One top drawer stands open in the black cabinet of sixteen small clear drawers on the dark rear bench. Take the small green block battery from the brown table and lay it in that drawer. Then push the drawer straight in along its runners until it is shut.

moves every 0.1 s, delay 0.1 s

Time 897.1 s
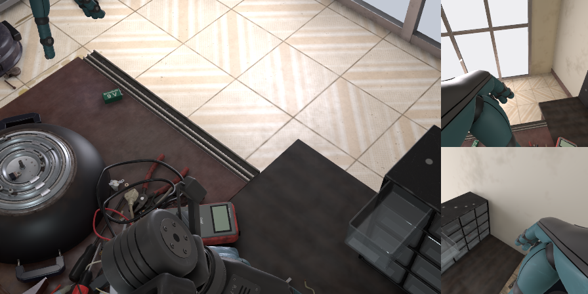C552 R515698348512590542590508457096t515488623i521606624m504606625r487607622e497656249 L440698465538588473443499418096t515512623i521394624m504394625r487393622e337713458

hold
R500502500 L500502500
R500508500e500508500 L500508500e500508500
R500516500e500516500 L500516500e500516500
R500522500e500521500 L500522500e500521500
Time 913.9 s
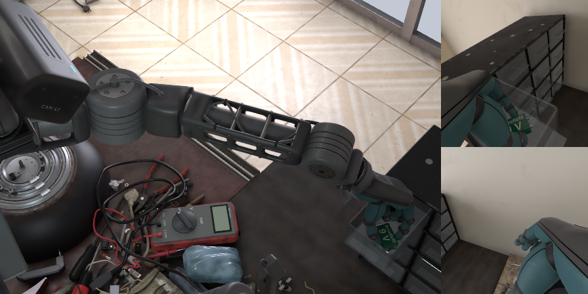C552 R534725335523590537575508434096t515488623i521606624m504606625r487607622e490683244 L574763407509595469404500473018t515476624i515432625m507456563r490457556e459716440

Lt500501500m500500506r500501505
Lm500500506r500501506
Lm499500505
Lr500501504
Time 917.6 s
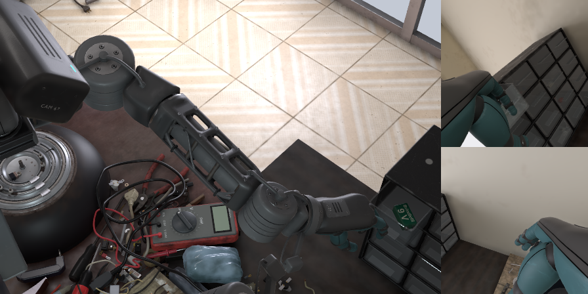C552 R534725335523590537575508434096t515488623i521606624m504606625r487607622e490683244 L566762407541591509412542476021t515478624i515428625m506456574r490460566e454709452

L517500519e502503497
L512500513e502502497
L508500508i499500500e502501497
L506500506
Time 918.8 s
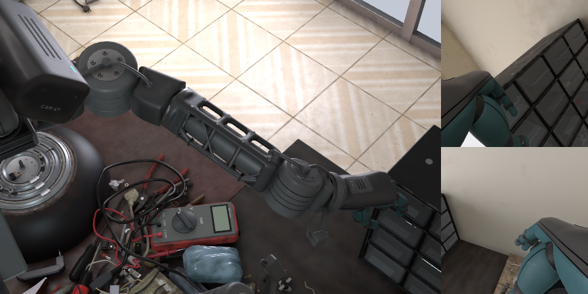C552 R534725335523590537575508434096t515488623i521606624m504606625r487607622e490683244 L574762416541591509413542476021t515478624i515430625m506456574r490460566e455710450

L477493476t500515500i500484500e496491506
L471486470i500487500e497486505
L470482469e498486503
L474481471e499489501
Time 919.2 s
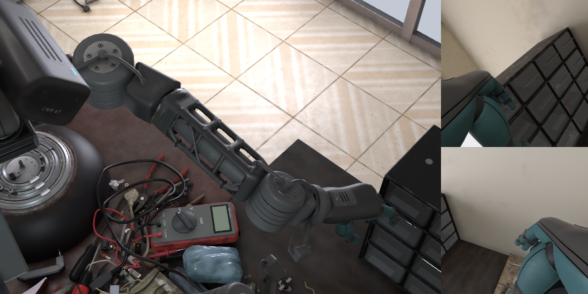C552 R534725335523590537575508434096t515488623i521606624m504606625r487607622e490683244 L563757405542590509413542476042t515491624i515414626m506456574r490460566e453705453

L480487478e500492499
L487491485e499493500
L493495493
L498498498
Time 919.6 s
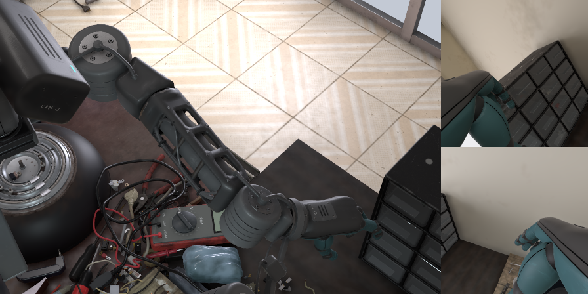C552 R534725335523590537575508434096t515488623i521606624m504606625r487607622e490683244 L555752396541591509413542476044t516493624i515413626m506456574r490460566e453703452

hold
hold
hold
hold
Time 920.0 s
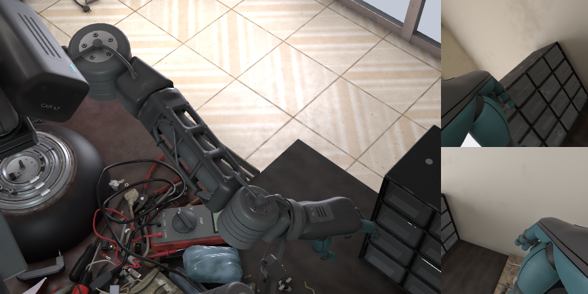C552 R534725335523590537575508434096t515488623i521606624m504606625r487607622e490683244 L555752396541591509413542476044t516493624i515413626m506456574r490460566e453703452

hold
hold
hold
hold
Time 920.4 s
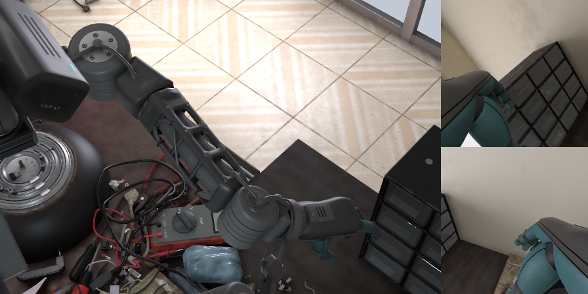C552 R534725335523590537575508434096t515488623i521606624m504606625r487607622e490683244 L555752396541591509413542476044t516493624i515413626m506456574r490460566e453703452

done
